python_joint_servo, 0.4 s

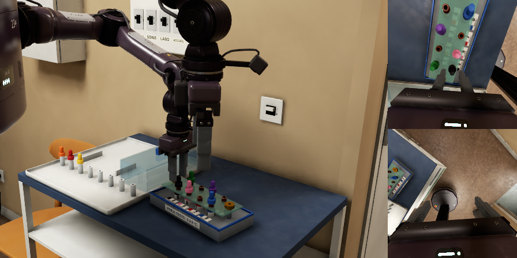R joints 135 32 -131 99 -72 34 148, 505 -200 355, 0 0 -100, 0 -100 0, 110. L joints 85 50 -106 95 -70 -5 94, 477 257 105, 0 0 -100, -65 -76 0, 32. Torso joints 894. Base. Camera 452 -897 620, 6 95 -31, 100 -5 2
right.servo_j([2.361, 0.565, -2.282, 1.723, -1.248, 0.601, 2.590])
right.gripper.move(0.110)
left.servo_j([1.479, 0.870, -1.857, 1.655, -1.214, -0.092, 1.637])
left.gripper.move(0.032)
torso.move(0.894)
base.move(0.000, 0.000, 0.000)

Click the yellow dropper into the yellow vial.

right.servo_j([2.363, 0.566, -2.281, 1.726, -1.250, 0.602, 2.591])
left.servo_j([1.532, 1.099, -1.830, 1.887, -1.291, -0.110, 1.631])
